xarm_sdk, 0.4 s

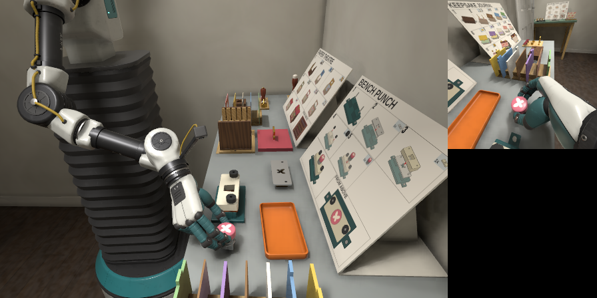R 410 -582 49, 64 -5 -77, -9 -100 0, 33, tips 15 23 124, 24 71 125, 6 72 125, -10 43 56, -22 41 51. Base. Camera 439 -999 460, -3 88 -47, 100 0 -7
arm.set_servo_cartesian([410.2, -581.9, 48.6, -179.8, -40.0, -5.1])
arm.set_gripper_position(294)
arm.move_thumb(14.9, 23.2, 124.1)
arm.move_index(23.9, 71.2, 125.4)
arm.move_middle(6.1, 71.7, 124.8)
arm.move_ring(-10.1, 43.0, 55.9)
arm.move_little(-22.0, 41.5, 50.8)
base.move(0.0, 0.0, 0.0)

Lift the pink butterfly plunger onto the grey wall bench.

arm.set_servo_cartesian([409.9, -581.5, 41.4, -179.9, -40.0, -5.2])
arm.set_gripper_position(354)
arm.move_thumb(15.2, 18.7, 124.2)
arm.move_index(23.9, 75.8, 125.3)
arm.move_middle(6.1, 76.2, 124.9)
arm.move_ring(-10.2, 43.3, 55.8)
arm.move_little(-21.5, 41.5, 51.1)
base.move(-0.1, -0.1, 0.0)
